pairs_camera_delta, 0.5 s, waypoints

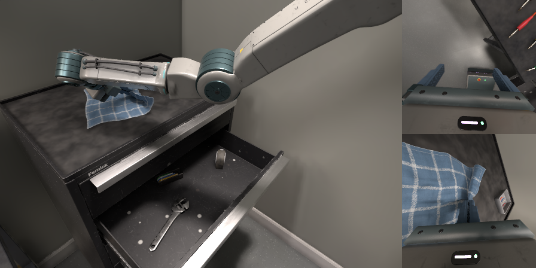R -243 -144 765, 34 7 94, 69 -70 -19, 2. L -298 375 105, -4 79 61, -7 -61 79, 110. Camera 715, 5 -79 -61

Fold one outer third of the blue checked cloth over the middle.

R: position x=-42 y=+15 z=-6 rotation rx=-2.7 ry=-4.3 rz=+5.2 grip=-2 | L: position x=+1 y=-2 z=+0 rotation rx=+0.0 ry=-0.1 rz=+0.0
